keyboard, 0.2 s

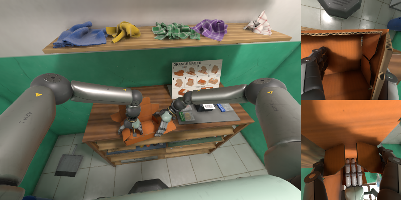R 24 671 377, -67 71 -22, 30 -1 -95, 126, tips 0 -72 145, 23 74 145, 0 75 144, -23 79 142. L -131 674 329, -19 98 -4, -96 -19 -21, 122, tips 0 71 145, 23 -68 147, 0 -69 147, -23 -69 147. Base. Head -7 48. Camera 1507, 0 74 67, 100 0 0

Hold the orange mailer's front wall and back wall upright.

R> x12 thumb 0 -1 0 index 0 -1 1 middle 0 1 0 ring 0 1 0 L> r2 s1 l1 x1
